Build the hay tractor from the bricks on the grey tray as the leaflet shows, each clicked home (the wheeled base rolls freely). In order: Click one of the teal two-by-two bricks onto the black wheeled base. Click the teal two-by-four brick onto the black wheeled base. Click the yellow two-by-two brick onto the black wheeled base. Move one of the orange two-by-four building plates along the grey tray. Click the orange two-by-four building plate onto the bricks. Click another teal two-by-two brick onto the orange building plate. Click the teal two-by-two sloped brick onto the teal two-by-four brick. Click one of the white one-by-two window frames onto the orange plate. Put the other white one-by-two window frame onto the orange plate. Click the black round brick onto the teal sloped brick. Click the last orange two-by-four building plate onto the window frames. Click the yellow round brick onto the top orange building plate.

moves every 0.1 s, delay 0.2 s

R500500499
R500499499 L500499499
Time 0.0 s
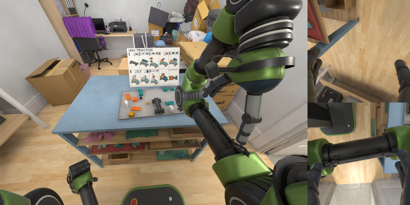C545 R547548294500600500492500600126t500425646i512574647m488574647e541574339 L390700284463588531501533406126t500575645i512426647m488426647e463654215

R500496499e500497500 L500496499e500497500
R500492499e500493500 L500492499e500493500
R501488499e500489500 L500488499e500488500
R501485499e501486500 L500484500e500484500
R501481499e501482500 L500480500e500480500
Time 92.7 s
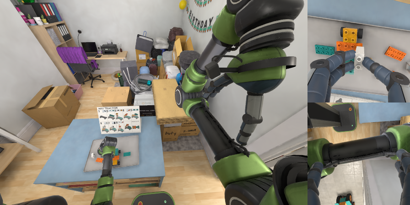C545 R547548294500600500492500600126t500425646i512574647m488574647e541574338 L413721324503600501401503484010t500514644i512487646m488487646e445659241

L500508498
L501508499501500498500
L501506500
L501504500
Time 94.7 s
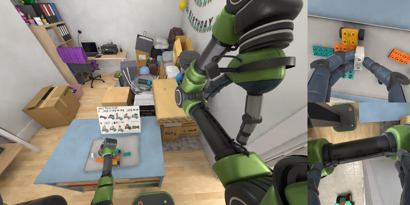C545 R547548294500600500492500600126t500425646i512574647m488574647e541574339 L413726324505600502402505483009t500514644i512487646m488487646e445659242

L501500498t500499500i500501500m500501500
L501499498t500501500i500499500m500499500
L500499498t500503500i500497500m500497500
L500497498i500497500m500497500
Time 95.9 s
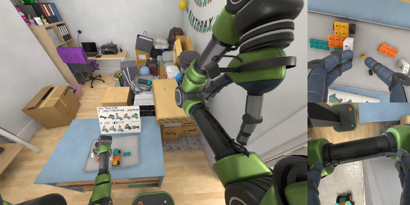C545 R547548294500600500492500600126t500425646i512574647m488574647e541574338 L403718326504600502402504479021t500520645i512481646m488481647e444658244

L425521512499492503500
L435523510499493503500
L447522508500494503500
L464520505500496502500
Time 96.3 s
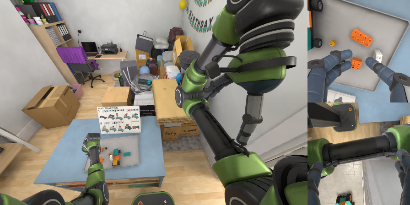C545 R547548294500600500492500600126t500425646i512574647m488574647e541574338 L376725330502600500405502469023t500521645i512480646m488480647e433655260

L477517503
L489511501500499501500
hold
hold
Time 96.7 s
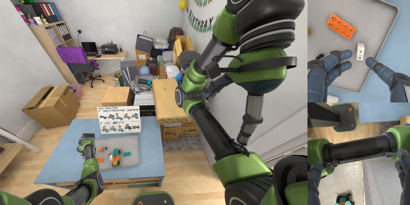C545 R547548294500600500492500600126t500425646i512574647m488574647e541573338 L366731332501600500406501466023t500521645i512480646m488480647e427651267

hold
hold
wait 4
L501509499
L502517499
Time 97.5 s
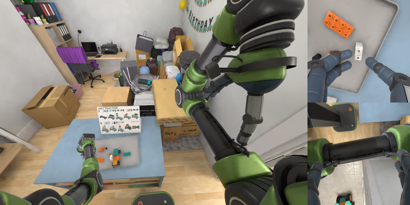C545 R547548294500600500492500600126t500425646i512574647m488574647e541574338 L366732332500600500406500465023t500521645i512480646m488480647e427651268

L502521499
L501519499t500496500i500504500m500504500
L501514499t500495500i500505500m500505500
L501508499t500495500m500505500
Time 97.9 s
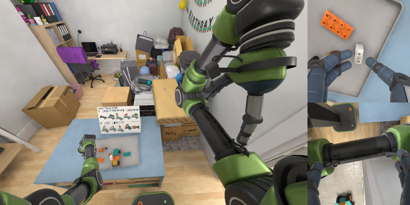C545 R547548294500600500492500600126t500425646i512574647m488574647e541574338 L366736332500600500406500465023t500521645i512480646m488480647e426651269

Lt500495500i500505500m500505500
Lt500495500i500505500m500505500
Lt500499500i500501500m500501500
Lt500492496i500505497m500506497
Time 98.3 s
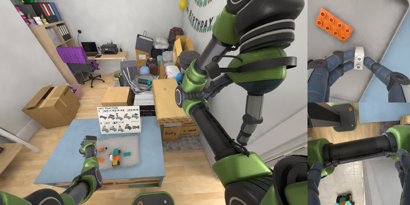C545 R547548294500600500492500600126t500425646i512574647m488574647e541573338 L366740332500600500406500465014t500516646i512485647m488485647e425650270

Lt500484492i500511495m500512495
Lt500479489i500516493m500516493
L502493499
L506482498t500482491m500516493
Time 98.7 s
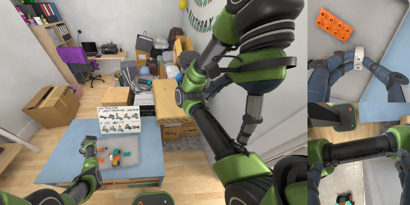C545 R547548294500600500492500600126t500425646i512574647m488574647e541574338 L366740332500600500406500465010t500513645i512486646m488486646e425650271

L519470497500501500500m500517493
L538461495500503500500
L555457493500505500500
L566457491500506500500
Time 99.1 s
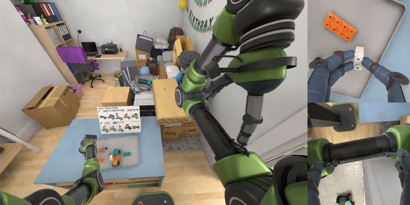C545 R547548294500600500492500600126t500425646i512574647m488574647e542574338 L369734332500600500406500466010t500513644i512486646m488486646e428651268

L570459491500506499500
L572462491500507499500
L573465491500507499500
L575467490500507499500
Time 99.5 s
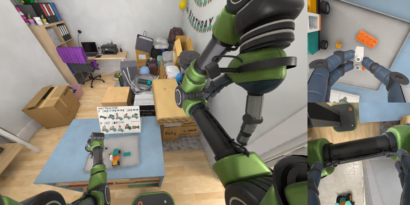C545 R547548294500600500492500600126t500425646i512574647m488574647e541574338 L393719329500600501404500473010t500513644i512486646m488486646e440657253

L574474490500507499500
L573484491499507498500
L560501492499505498500
L537521495
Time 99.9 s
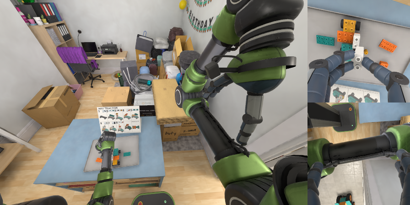C545 R547548294500600500492500600126t500425646i512574647m488574647e541574338 L414710327500600501402500480010t500513644i512486646m488486646e444658245

L517532497500502499500
L505531499
L501522499
hold
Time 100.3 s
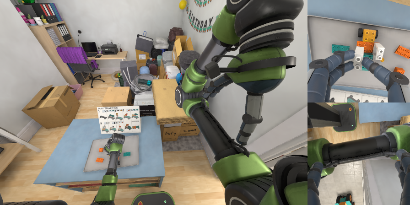C545 R547548294500600500492500600126t500425646i512574647m488574647e541574338 L426717326501600500401501484010t500513644i512486646m488486646e446658242

hold
hold
Lt500483492i500517493m500517492
L501500499
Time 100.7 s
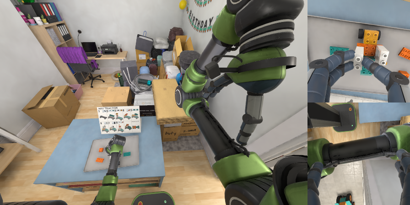C545 R547548294500600500492500600126t500425646i512574647m488574647e541574338 L426720326501600500401501484010t500513644i512486646m488486646e446658242

L500500499500500499500
L499500498501500496500
L498501498502500493500
L498504497502500493500
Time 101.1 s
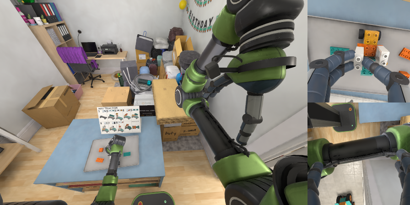C545 R547548294500600500492500600126t500425646i512574647m488574647e541574338 L426721326502600500401502484010t500513644i512486646m488487646e446658242

L499506498
L500508498
L500508499
L499506500
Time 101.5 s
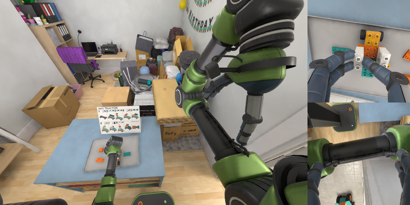C545 R547548294500600500492500600126t500425646i512574647m488574647e541574338 L426722325508600502402509484010t500513644i512486646m488487646e446659241

L499504501
L499502500
hold
L500501499
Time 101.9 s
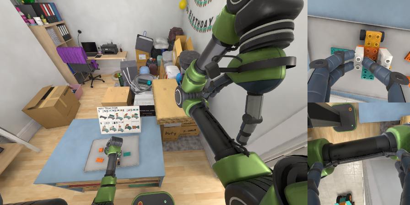C545 R547548294500600500492500600126t500425646i512574647m488574647e541574338 L425724326509600502402509484010t500513644i512486646m488487646e446659241

hold
L500501499
L500501499
L500503499
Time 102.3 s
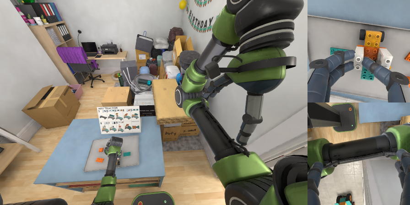C545 R547548294500600500492500600126t500425646i512574647m488574647e541574338 L425725326509600502402509484010t500513644i512486646m488487646e446658241

L500504499
L500505499
L500507499t500484493
L500508498
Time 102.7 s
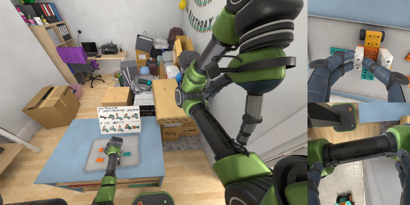C545 R547548294500600500492500600126t500425646i512574647m488574647e541574338 L425725326508600502402509484009t500513644i512486646m488486646e445659242

L500509498
hold
Lt500482492i500516494m500516494
hold
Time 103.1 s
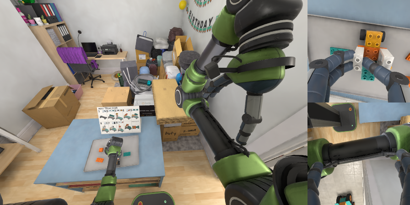C544 R547548294500600500492500600126t500425646i512574647m488574647e541574339 L425725326508600503402509484009t500512644i512486646m488486646e445659242

hold
hold
hold
hold
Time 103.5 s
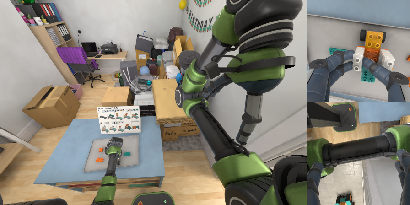C545 R547548294500600500492500600126t500425646i512574647m488574647e541574338 L425726326509600502402509484009t500512644i512486646m488486646e445659242

hold
hold
hold
L499504498500500499500
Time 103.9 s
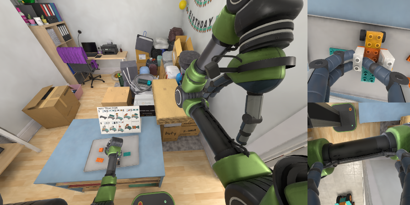C545 R547548294500600500492500600126t500425646i512574647m488574647e541574339 L425726326509600502402509484009t500512644i512486646m488486646e445659242

L499504498500500498500
L499504497500500497500
L499504497500500497500
hold
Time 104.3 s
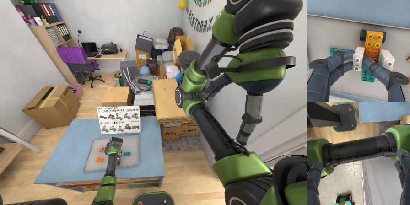C545 R547548294500600500492500600126t500425646i512574647m488574647e541574338 L425726326511599503402511484009t500512644i512486646m488486646e445659242

L499504498
hold
hold
hold
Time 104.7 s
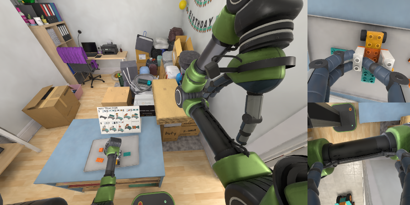C545 R547548294500600500492500600126t500425646i512574647m488574647e541574338 L425727326512599503402513484009t500512644i512486646m488486646e445659242

hold
L500504498500500499500
hold
L500505498500500498500
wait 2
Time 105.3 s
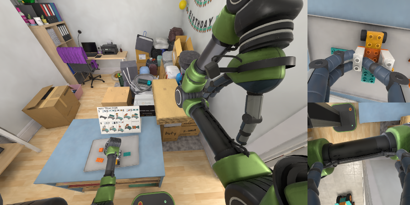C545 R547548294500600500492500600126t500425646i512574647m488574647e541574338 L425727326513599503402513484009t500512644i512486646m488486646e445659242

hold
L500502498499500502500t500486494i500512496m500512496
L500500498499500504500t500495498i500504499m500504499
L500499498499500506500t500501500i500499500m500499500
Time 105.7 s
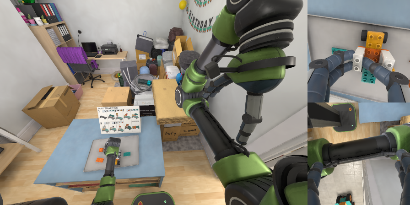C545 R547548294500600500492500600126t500425646i512574647m488574647e541574339 L425727326514599503402515484009t500512644i512486646m488486646e445659242

L501499499499500507500t500502500i500498500m500498500
L501497499499500508500t500502500i500498500
L501494499499500507500
L501483499
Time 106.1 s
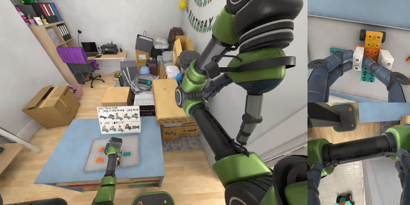C545 R547548294500600500492500600126t500425646i512574647m488574647e541574338 L425726326508600502402508484014t500514644i512483647m488483646e446658241

L497473501499502502500
L482474511499512501500
L464483523500524501500t500501501
L448499533500534502500t500503501m500499500
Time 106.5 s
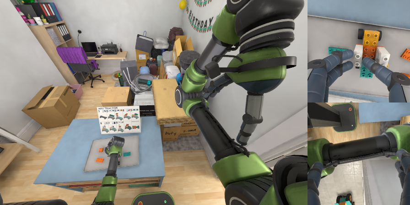C545 R547548294500600500492500600126t500425646i512574647m488574647e541574338 L425721326503600501401503486015t500515644i512482647m488483646e446658242

L440513539500539502500
L437525540500541502500t500503501
L438531539501540502500
L446532533502535502500
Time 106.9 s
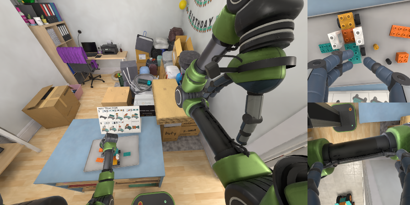C545 R547548294500600500492500600126t500425646i512574647m488574647e541574338 L409721337503600499403503522018t500518645i512482647m488482646e443658251

L456530526503528502500
L470526518502519502500
L481521511502512501500
L491513505501507501500
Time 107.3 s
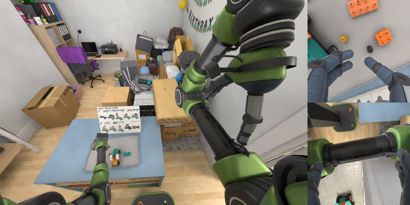C545 R547548294500600500492500600126t500425646i512574647m488574647e541573338 L392731347501600499418502557019t500519646i512482647m488482646e436655260

hold
hold
hold
hold
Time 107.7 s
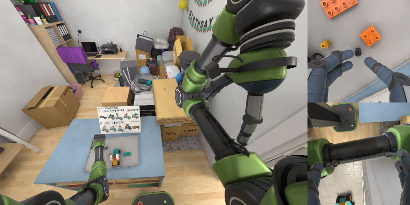C545 R547548294500600500492500600126t500425646i512574647m488574647e541573338 L388736350500600499423501564019t500519646i512482647m488482646e435654263

L501509499
L501518500
L501522500
L501520500t500496500i500504500m500504500
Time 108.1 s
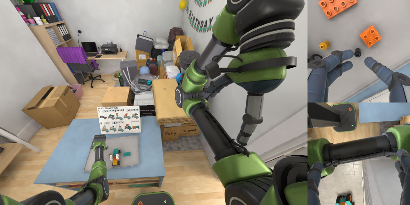C545 R547548294500600500492500600126t500425646i512574647m488574647e541574338 L388737350500600500423500564019t500519646i512482647m488482646e435654263

L501514499t500495500i500505500
L500508499t500495500i500505500m500504500
Lt500495500i500505500m500504500
Lt500495500i500505500m500504500
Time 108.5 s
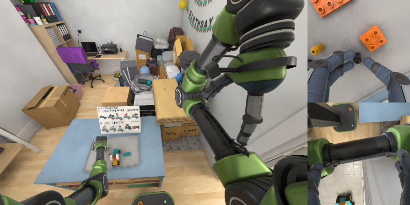C545 R547548294500600500492500600126t500425646i512574647m488574647e541574338 L388744350500600500423500564013t500515646i512486647m488485646e434653266

Lt500497500i500505500m500504500
Lt500498499i500502499m500501500
Lt500493497i500505498m500505498
Lt500488494i500508496m500508496
L502493498501499500500t500487494i500510496m500509496
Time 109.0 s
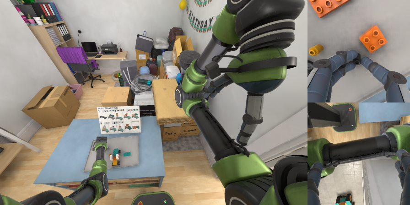C545 R547548294500600500492500600126t500425646i512574647m488574647e541574338 L388744350500600500423500564007t500513646i512489647m488488647e433653266

L504483497501497500500m500510496
L513471493500490500500
L526463487500480500500
L539460481499470500500
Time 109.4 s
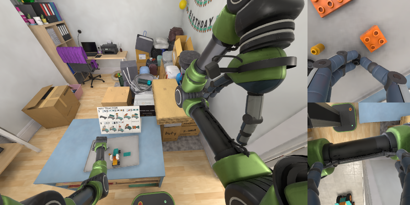C545 R547548294500600500492500600126t500425646i512574647m488574647e541574338 L389741349500600500422500562003t500510644i512491646m488488646e435654263

L546462477499465500500
L548466476499462500500
L549472476499461500500
L545478478499464499500
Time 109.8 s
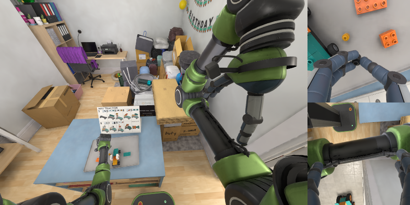C545 R547548294500600500492500600126t500425646i512574647m488574647e541574338 L399731345500600500408500539003t500510644i512491646m488488646e440656257

L539485480499468499500
L530492484499475499500
L522499488499482499500
L514503492499489499500
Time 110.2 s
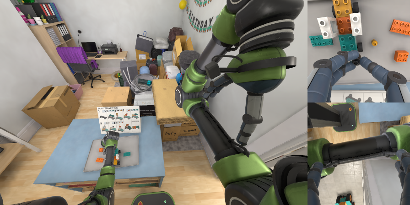C545 R547548294500600500492500600126t500425646i512574647m488574647e541574338 L415722337500600500400500495003t500510644i512491646m488488646e444657252

hold
L503501498499498500500
L501500499
Lm500511496
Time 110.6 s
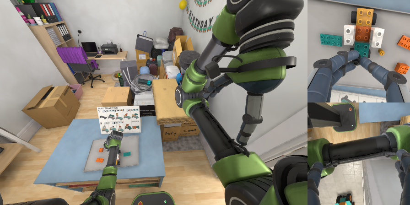C545 R547548294500600500492500600126t500425646i512574647m488574647e541574338 L419723335501600500401501483003t500510644i512491646m488488646e444657252

hold
L500500499500500499500
L499504498501500497500
L499508498502500495500
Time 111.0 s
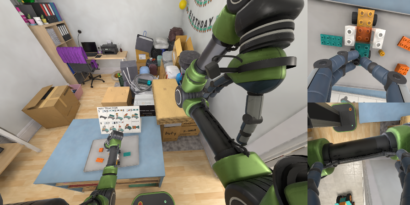C545 R547548294500600500492500600126t500425646i512574647m488574647e541574338 L419723335501600499402501483003t500510644i512491646m488488646e445657253

L499509497502500495500
L499506498
L500504499
hold
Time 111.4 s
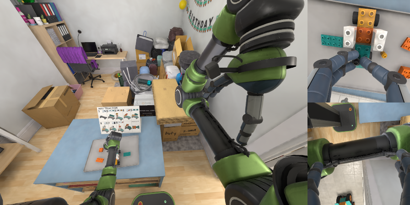C545 R547548294500600500492500600126t500425646i512574647m488574647e541574338 L419725334506600500402506483003t500510644i512491646m488488646e444657252

L500501499
L500502499
L500503499t500490496m500512495
L500504499
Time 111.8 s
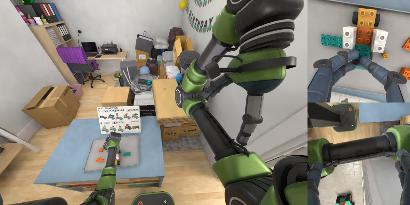C545 R547548294500600500492500600126t500425646i512574647m488574647e541574338 L419726335506600501402506483003t500510644i512491646m488488646e444657252

L500506499
L500507498
L500508498
L500509498
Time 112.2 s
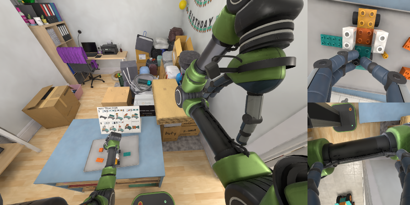C545 R547548294500600500492500600126t500425646i512574647m488574647e541574338 L419726335506600501402506483003t500510644i512491646m488488646e444657252

hold
hold
hold
hold
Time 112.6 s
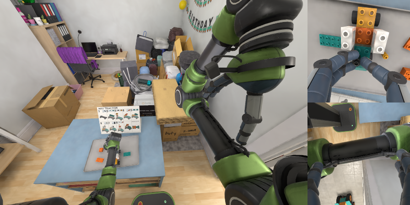C545 R547548294500600500492500600126t500425646i512574647m488574647e541574338 L419727335506600501402506483003t500510644i512492646m488489646e444657253

L501503497t500492497i500505498m500509497
L501501497t500497499i500502499m500503499
L501500498t500501500i500499500m500499500
L501499498t500502500i500498500m500498500
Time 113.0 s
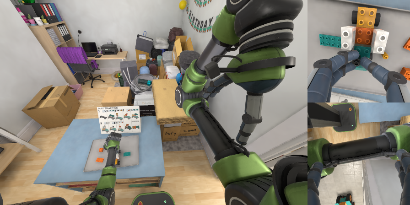C545 R547548294500600500492500600126t500425646i512574647m488574647e541574338 L419727335506600501402506483003t500511645i512492646m488489646e444657253

L501497498t500503500i500497500m500497500
L501495498t500503500i500496500m500496500
L500489499
L500485499
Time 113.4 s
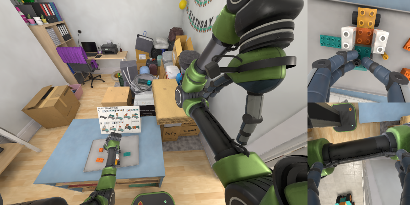C545 R547548294500600500492500600126t500425646i512574647m488574647e541574338 L419727334506600501402507483010t500514645i512489646m488485646e444657252

L500482499t500501500i500497500m500500501
L500483499t500502501i500497501
Li500497501
L500494499
